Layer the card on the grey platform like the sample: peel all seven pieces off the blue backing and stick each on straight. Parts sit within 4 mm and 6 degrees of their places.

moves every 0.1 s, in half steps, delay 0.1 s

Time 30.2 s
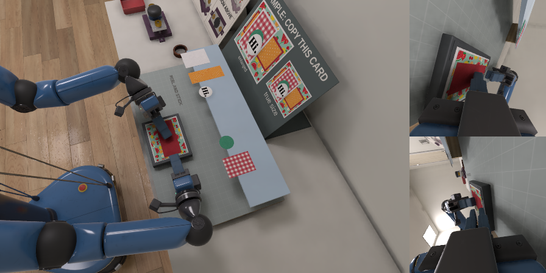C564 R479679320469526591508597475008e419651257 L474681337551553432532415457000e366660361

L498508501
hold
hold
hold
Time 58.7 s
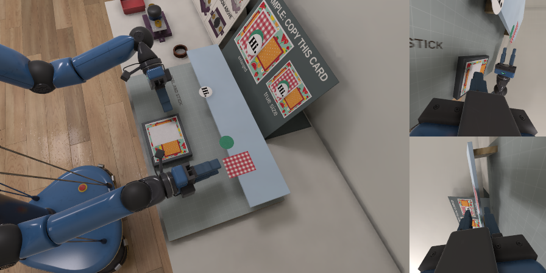C564 R512669309592513538489599493030e384664257 L473674357535553423521415452000e379652372

R511498491503510497500
R505498496502504499500
hold
hold
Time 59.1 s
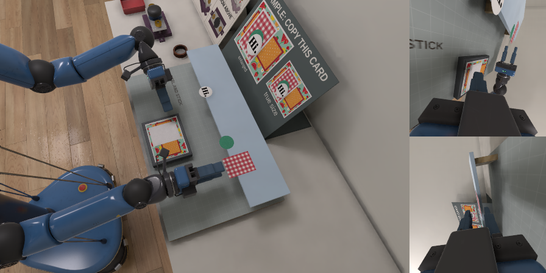C564 R514669307594510532490599496030e385664258 L473674358535553423521415451000e380652373

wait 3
R497498500
hold
hold
R500500500
R506500500
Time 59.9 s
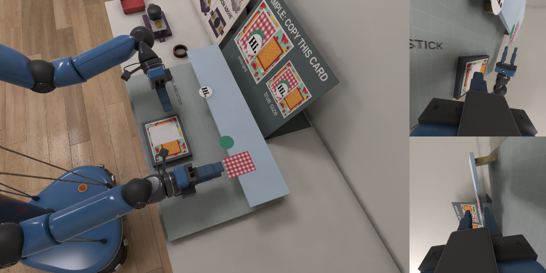C564 R514669307594511532490599496030e384664258 L473674357535553423521415451000e380652372

R511500504
R519500507
R523500509
R519500507
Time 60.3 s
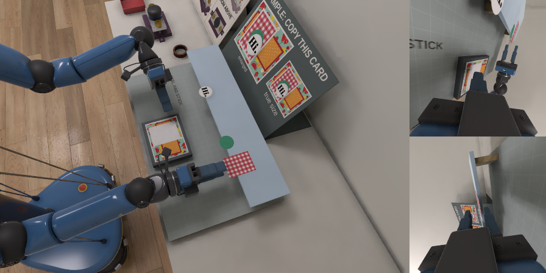C564 R516669308594511532490599496030e387664259 L473674357535553423521415451000e380652372

R512500505
hold
hold
R500500500500500500470
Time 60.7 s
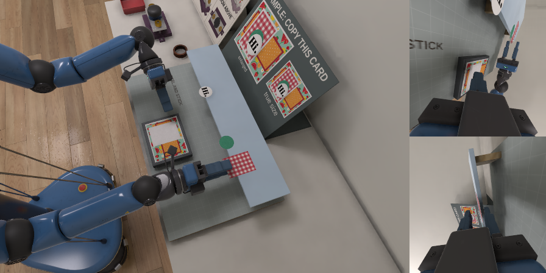C564 R520669309594511532490599496030e390663260 L474674358535553423521415451000e380652372

hold
hold
hold
R500494500
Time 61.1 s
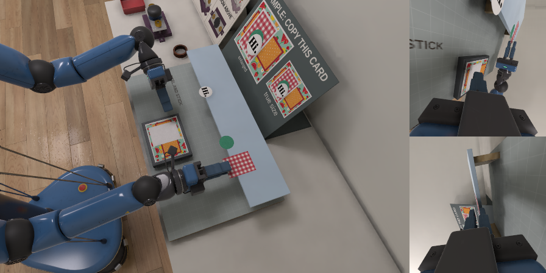C564 R520670309594511532489599496003e390663260 L474674358535553423521415451000e380652372

hold
hold
hold
hold
R502494499497500505500
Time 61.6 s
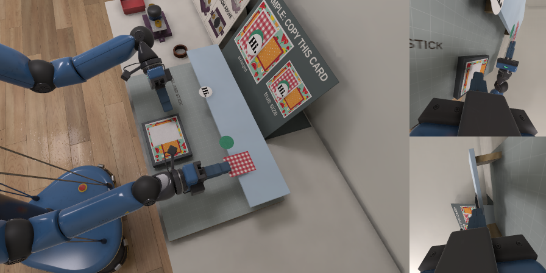C564 R520669309594511532490599496000e390663260 L473674357535553423521415451000e380652372

R498486501496500511500
R487476509496500514500
R469474516495500515500
R446480529
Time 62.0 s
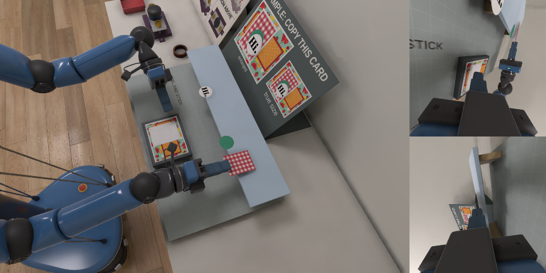C564 R519666310593518532483598494000e390663260 L474674357535553423521415451000e380652372

R424488540
R412494548
R409498550500500500500
R409506548
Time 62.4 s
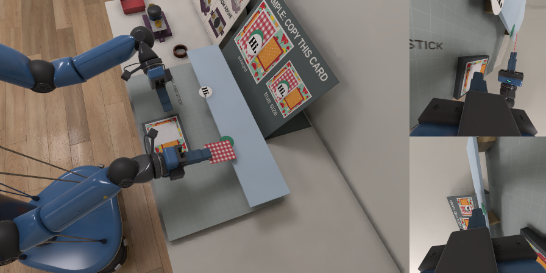C564 R503663318592522531479598493000e381665259 L473674357535553423521415451000e380652372

R410514546
R412524548
R413530549
R414534548
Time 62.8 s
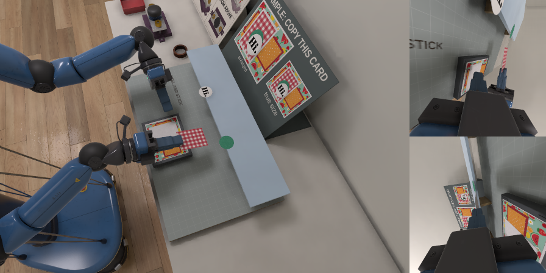C564 R483667329592522531479597493000e373666255 L473674357535553423521415451000e380652372

R417534545
R437526534
R459518523500500500500
R481508511
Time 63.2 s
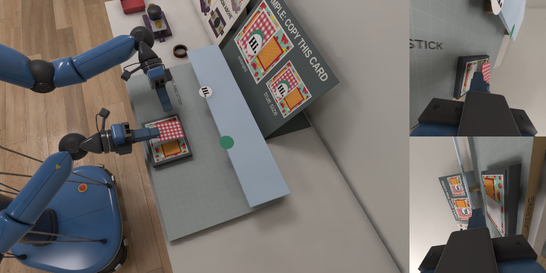C564 R466673338592522531479598493000e370666252 L473674358535553423521415451000e380652372

hold
R500500500
hold
L499500498
R500506500 L502502493
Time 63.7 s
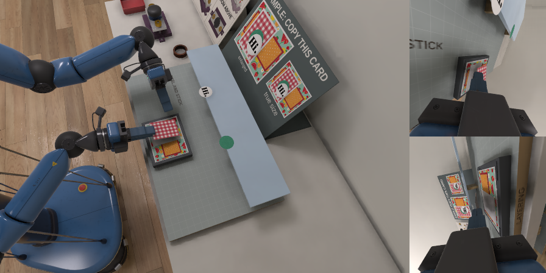C564 R463674340592522531479598493000e370666252 L473674357535553423521415451000e380652372

R498512501 L507504483
R497518500 L513508470
R499520498 L519510457
R499516498 L520512453
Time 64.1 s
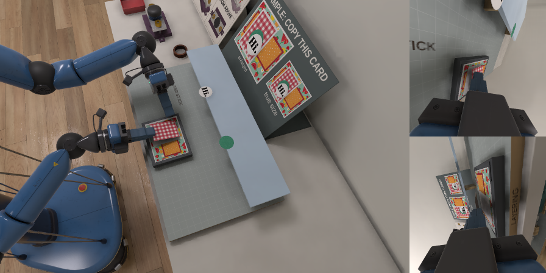C564 R463677340592522531479598493000e370666252 L476675352535553423521415451000e380652371

R500508500 L517514459498500501500
R500504500 L512516471
L507516483500500500500
L500518494
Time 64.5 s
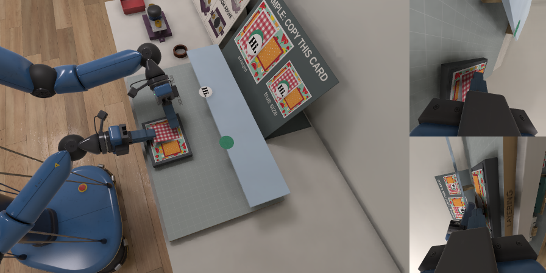C564 R463679340592522531479598493000e369666252 L479679344534553422522415452000e382651368

L500518500
L500512500
L501512502
L501512502
